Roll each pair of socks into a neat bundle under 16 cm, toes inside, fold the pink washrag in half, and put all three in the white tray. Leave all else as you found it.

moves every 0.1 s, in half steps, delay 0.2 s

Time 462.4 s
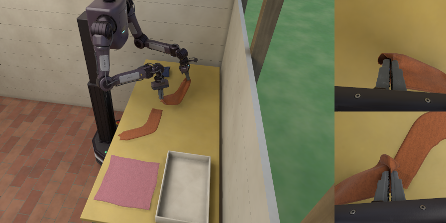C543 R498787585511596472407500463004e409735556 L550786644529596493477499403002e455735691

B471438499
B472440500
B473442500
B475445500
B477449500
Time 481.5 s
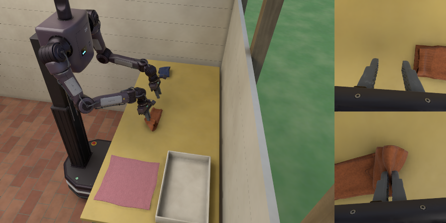C543 R483809561528595489468498405006e397734515 L499803619529595493478500402040e399737649

R496528520492458501500e528486502
R497518514494470501530e524488502
R495508508498484502500
R496498504
R494494499
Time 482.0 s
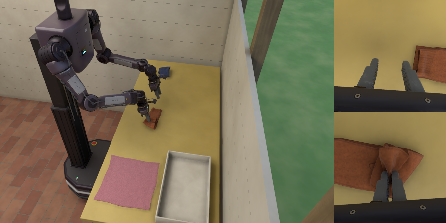C543 R482815566529595492502491400006e402731515 L499803619529595493478500402040e399737649

R494494497500500500536
R494484499
R490470499 L496498496502500500503
R483458487502508500500 L490498481502502500500
R478450470504516500500 L481496462504506498504
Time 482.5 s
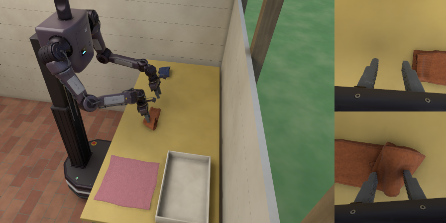C543 R481811566529595492503491400045e400732514 L499803619529596494478500402040e399737649

R475458442504528500500 L471496437508508497500
R475474418504540502500 L465494419510510497506
R476484404506548503497 L462494410510512497500
R478486400506550503500 L460494408510512497500
R478486400506550503500 L458496408510512497500
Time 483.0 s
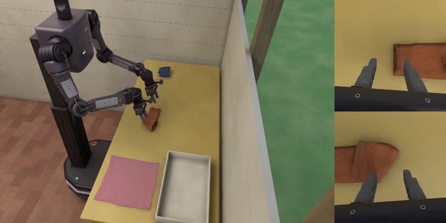C543 R474802546524596488468496405045e387735507 L490802598531595499469509405046e400737651

R476484402506548503500 L460496408510512495503
R474484403506548503500 L462498408508512495500
R476486406506550503500 L464500409508512497500
R478486406506548503500 L470506409506508499500
R478486408506546503500 L481516412504506498500
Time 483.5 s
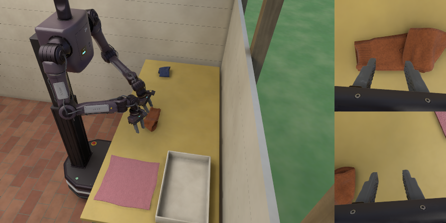C543 R469798519515598485428500430042e373738508 L480802573534594504459519411049e410735646

R482488426504538502500 L492518427
R486492451502526502500 L496516449
R492494475500514502500 L498510474
hold
hold
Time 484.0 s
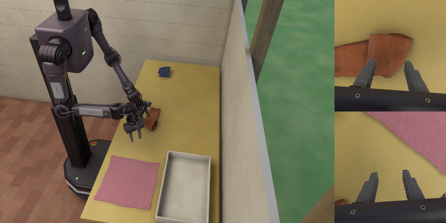C543 R465796504509599485413501451042e370739512 L479806558535594505458521412049e417734633

L498498504
hold
hold
R500498502
R502498504
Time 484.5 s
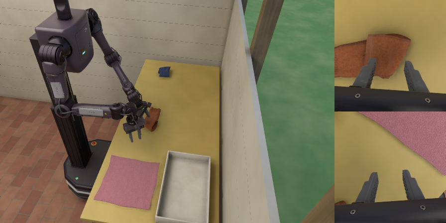C543 R465796504509598485413500451042e370739512 L479806558535594505458520412049e416734633

hold
hold
L500508498500506500500
L503520490500514500500
L507534485500524500500
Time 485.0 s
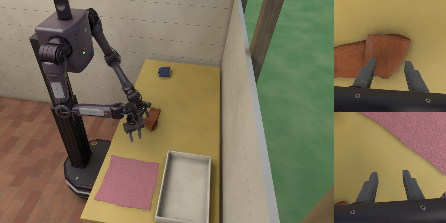C543 R466796504509598485413500451042e370739512 L479808557535594504455520413049e417734632

L510544481500530500500e520490480
L508544481500526500500
L505536486498520500500
L503522494
L500510500500504500479
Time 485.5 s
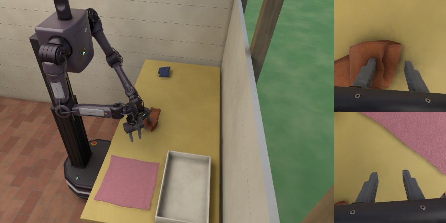C543 R466796504509598485413500451042e370739512 L482819553535594496437520425049e420732627

L503502508
L511498517500500500460
L514496521498500500460
L514496519498500500460
L507496513500500500460
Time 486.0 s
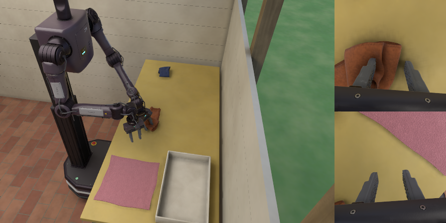C543 R466796504509598485413500451042e370739512 L484819555535594495436520426034e421732628

hold
hold
L498500502
hold
hold
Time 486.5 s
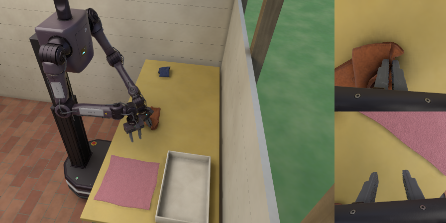C543 R466796504509598485413500451042e370739512 L485818556535594496436520426005e421732629

R498498502502508500500 L501486508498494502500
R498498502502520500500 L503472516494490503500
R496498504504532500500 L505456531492484505500
R494498503506542501500 L510442545489478507500
R496498504506546503500 L513444557487474509500
R496496504506544503500 L512460567485474509500
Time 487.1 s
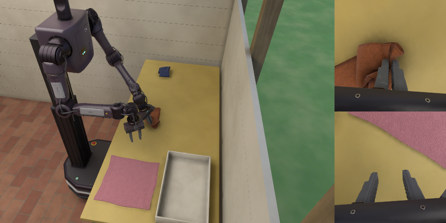C543 R465796504505599487404501473042e371739514 L486809562532595494445513417005e417734636

R496498504506536501500 L512490569485474507500
R496500502504524500500 L512516567485472507500
L513532561483472507500
R498498500500504500500 L511540555486474505500
L507534541490480503500
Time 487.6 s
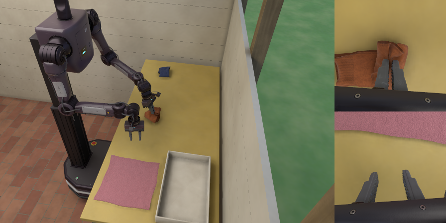C543 R464796505500600490400500500042e374739517 L490807579527595488465498406005e407737642

L504520528492488501530
L499506514496494502500
L497496506
L498492502
L496492504500500500540e505498506
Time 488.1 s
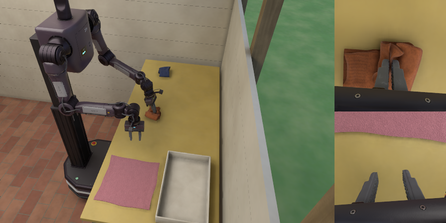C543 R464795504500600490400500502042e374739516 L492813587526595484478489403005e404737643

L492482503500500500528
L490468501502500498517
L481464488512500497500
L470466471522500496500
L466480449531500493500
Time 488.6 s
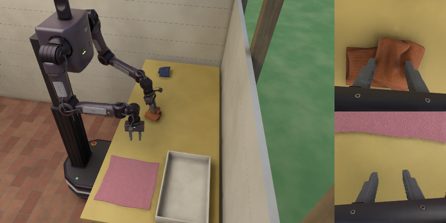C543 R465795505500600490400500501042e374739516 L490808587527595486478492403049e403737645

L465498437539500491500
L474504450535500493500
L483502466523500494503
L487500485510500497500
hold
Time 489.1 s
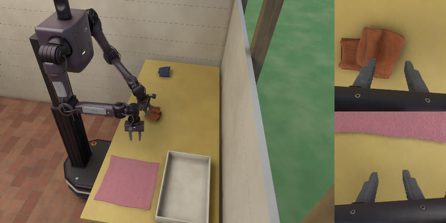C543 R465796504500600490400500501042e374739516 L482806573533593515479523405049e416734640

hold
hold
L500500500
hold
hold
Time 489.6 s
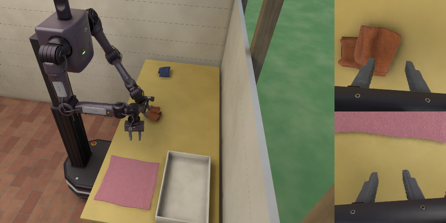C543 R464795504500600490400500501042e374739516 L481806573534593516479524405052e417734639

hold
hold
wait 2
L498498504
hold
hold
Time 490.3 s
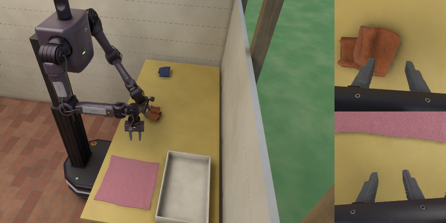C543 R464795504500600490400500501042e374739516 L482806573534593516479524405052e417734639

hold
L502510504500502500500
L505522506500504500500
L507536511500506500500
L509546513500508498500
L509544511500508498500
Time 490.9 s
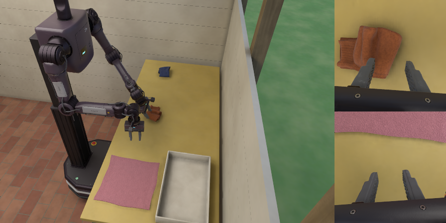C543 R464795504500600490400500501042e374739516 L483809574534593515477524406052e417733639

L505534508
L502520504500502500500
L500510502500502500478
L501500510
L504496520500500500460
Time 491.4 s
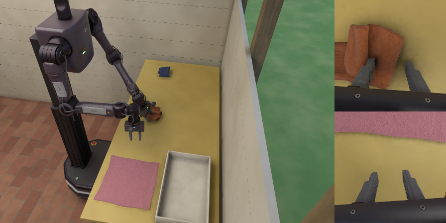C543 R464795504500600490400500501042e374739516 L484819576535593514473525407052e418733637

L506494527500500500460
L506494525500500500460
L503496514500500500490
L499500506500500500492
L498502504500500500494
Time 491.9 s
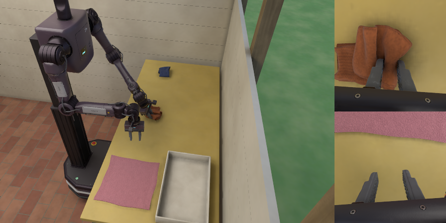C543 R464795504500600490400500501042e374739516 L486818581535592514472525407012e418733641

L498502502500500500495
L498500502500498500490
L498498502500498500493
L498500502500500500495
L498500502500500500494
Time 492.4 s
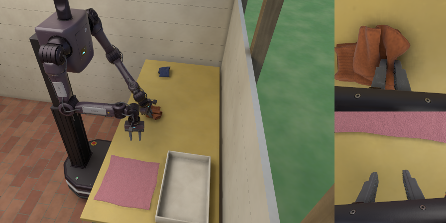C543 R465795504500600490400500501042e374739516 L486818581535592515473525407013e418733642

L498500502500500500494
L498500502500500500494
L498500502500500500494
L498500500500500500494
L498500500500500500494
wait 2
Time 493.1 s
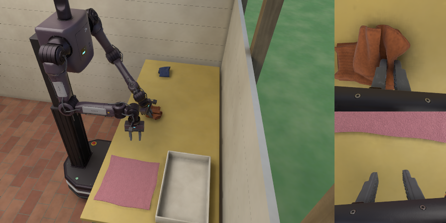C543 R464795504500600490400500501042e374739516 L486818581535592515473525407011e418733641

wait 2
L499488508498500500500
L501476514494500501500
L504460524490498503500
L505446533488498503500
L508444547486498505500
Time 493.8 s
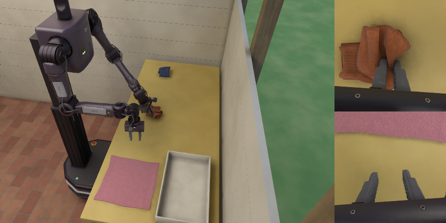C543 R465796504500600490400500501042e374739516 L486813583534593511473521406011e415734646

L511452555482496504500
L511470559480496504500e453510514
L511490561482498504500e461508505
L511514559482498504500e472506498
L510532553481496506500
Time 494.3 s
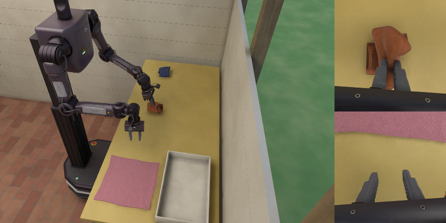C543 R464795505500600490400500501042e374739517 L490803600529595494475502403010e401736652

L510538549482496504500
L508536545484496503500
L505528535488498503500
L502518522492500501525
L501504510496500502500
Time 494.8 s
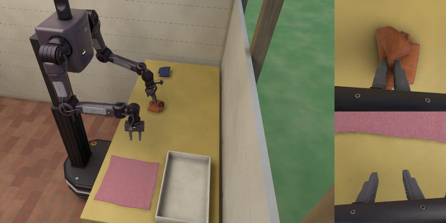C543 R465795505500600490400500501042e374739516 L492812611526595481477487403010e399737652

L498496504
hold
hold
hold
hold
